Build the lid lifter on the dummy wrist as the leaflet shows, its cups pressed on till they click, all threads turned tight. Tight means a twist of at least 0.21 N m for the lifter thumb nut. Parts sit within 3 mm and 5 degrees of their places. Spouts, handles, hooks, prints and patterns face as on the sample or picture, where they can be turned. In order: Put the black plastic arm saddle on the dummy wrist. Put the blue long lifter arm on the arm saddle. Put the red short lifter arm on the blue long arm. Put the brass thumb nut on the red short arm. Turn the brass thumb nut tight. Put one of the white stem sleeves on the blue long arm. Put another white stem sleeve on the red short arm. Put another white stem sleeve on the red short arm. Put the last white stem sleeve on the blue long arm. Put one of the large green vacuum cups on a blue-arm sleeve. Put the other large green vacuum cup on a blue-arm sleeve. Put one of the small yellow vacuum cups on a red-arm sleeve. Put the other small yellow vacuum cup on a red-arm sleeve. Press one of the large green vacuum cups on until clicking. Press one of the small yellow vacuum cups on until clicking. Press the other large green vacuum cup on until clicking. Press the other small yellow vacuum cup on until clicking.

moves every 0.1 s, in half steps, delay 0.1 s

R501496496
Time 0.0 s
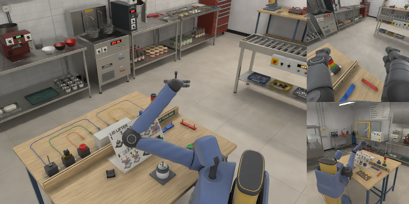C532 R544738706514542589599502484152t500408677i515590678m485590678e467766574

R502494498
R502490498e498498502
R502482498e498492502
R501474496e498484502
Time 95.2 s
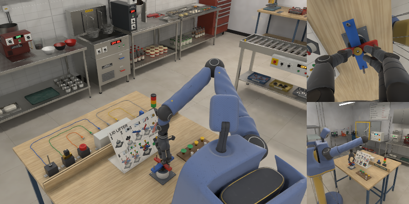C532 R516803565502600498556497417030t500473676i515526678m485526678e593669623

R498498498500402500500
R497498496500400500500e491486491
R499498496500402500500
R499498496500402498500e493486493
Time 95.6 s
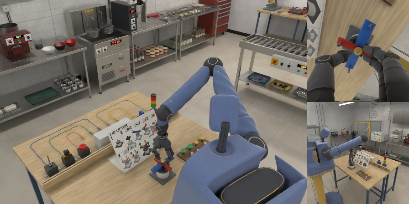C532 R515803566503600499597497475030t500473676i515526678m485526678e590665621

R499498496500402498500
R497496496500402500500e497486492
R497496496500404500500
R499498496500402500500
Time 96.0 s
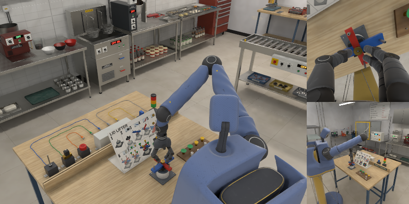C532 R515803566503600501589497545030t500473676i515526678m485526678e588662619

R501498496500402500500e501490496
R501498496500402500500
R499504496500400500500e499494496
R499514496500402498500
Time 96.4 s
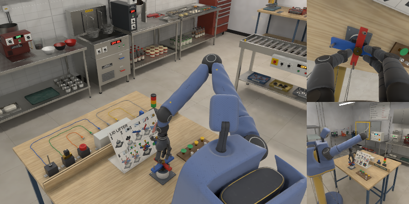C532 R515803565501600503538497592030t500473676i515526678m485526678e588659618

R500514498500420498500
R500510498500444500500
R500506498500470500500
R499502496
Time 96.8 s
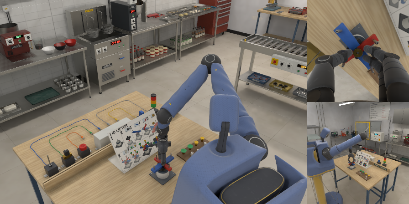C532 R515806566500600503487497599030t500473676i515526678m485526678e587661618

hold
hold
hold
Rt500502500i500497500m500497500
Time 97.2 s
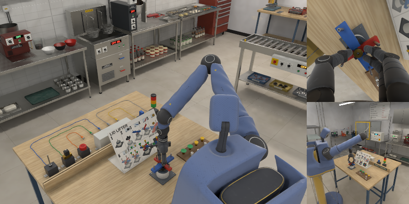C532 R515806565501600503486497599030t500473676i515525678m485526678e586661618

Rt500504500i500496500m500495500
hold
Rt500504500i500496500m500495500
Rt500499500i500496500m500495500
Ri500496500m500495500
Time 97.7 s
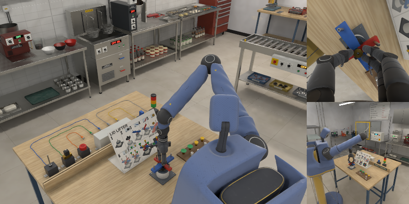C532 R515806565501600503486497599023t500475677i515520678m485521678e586661618

Ri500496500m500501500
Ri500496500
Ri500496500
Ri500501500m500499499
Rt500507498i500496498m500493498
Rt500513496i500491497m500489497
R499498496500502500500t500513495i500490496m500489496e504498499
R499496496500516500500t500514495i500489496m500487496e504500501
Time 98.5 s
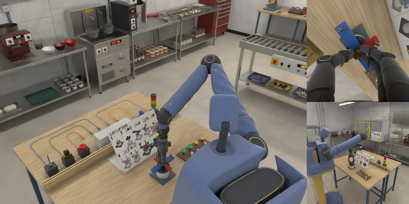C532 R515806565501600503486497599018t500477676i515516677m485519678e586660618

R500496498500536500500t500516494i500487495m500485495
R498498498500562502500t500517493i500486494m500484494
R498498498500582502500t500518493e507512507
R500496498500590500500t500521491i500485494m500483493
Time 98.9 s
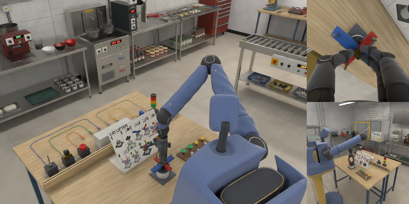C532 R515806566501600502527498596017t500477676i515515677m485519678e587662619

R499496496500592500500t500523490i500483493m500481492
R500498498500592500500m500480492e510516511
R500496498500592500500
R500496498500592500500
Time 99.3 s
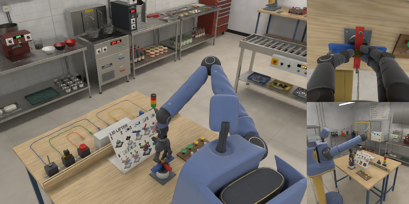C532 R515806566503600501581497558016t500478675i515515677m485518677e587665620

R500496498500592502500e516518512
R500496498500592502500
R499496496500592500500e518516513
R499496496498594500500
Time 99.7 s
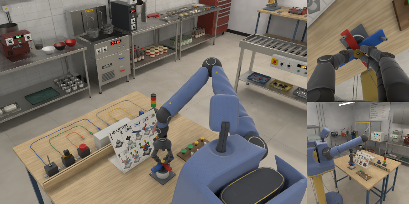C532 R515806566502600499600498495016t500478675i515515677m485518677e590668622

R499496496500594502500e520516511
R499496496500590502500
R499496496500592500500e516516510
R499496496498594500500
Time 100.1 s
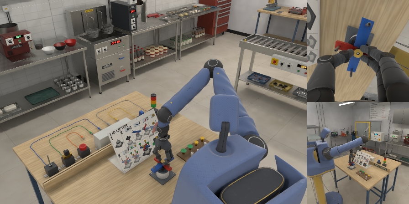C532 R516806566501600498574498433016t500478675i515515677m485518677e593671624

R499496496500592500500e516516510
R499496496500590500500
R497496496500592500500e513512508
R497496496500592502500
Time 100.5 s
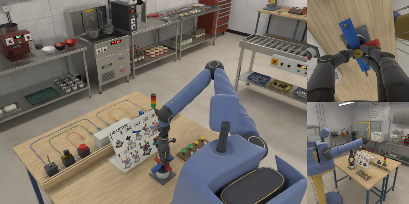C532 R516806566500600497516497401016t500478675i515515677m485518677e595674626

R497496496500592502500e513512506
R497496496500592502500
R497496496500592500500
R497496496500592500500e505510505
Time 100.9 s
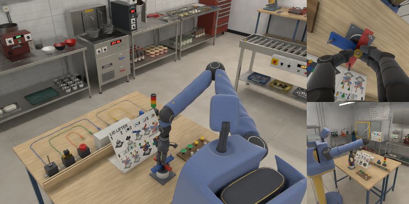C532 R516806565498600498451497413016t500478675i515515677m485518677e596677627

R497496496500592500500
R497496496500594502500e507504503
R497496496500592502500
R497496496500592500500
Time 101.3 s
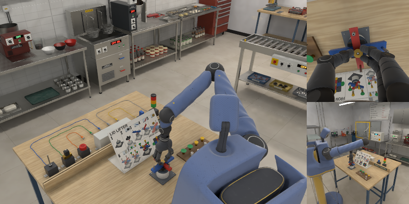C532 R516806565497600500407497464015t500478675i515514677m485517677e595678627

R496496499500588500500e498508502
R496496499500568500500
R498496498500542500500
R498496498500522500500
